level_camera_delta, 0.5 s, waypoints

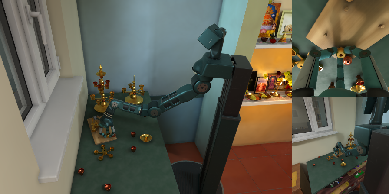R -237 987 1116, 0 100 0, 79 0 62, 21, tips 0 -18 152, 17 10 152, -16 9 152. Base. Camera 1019, 2 51 86, 100 -3 0

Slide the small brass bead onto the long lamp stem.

R500489500500500500485t500509496i489494494m511493494
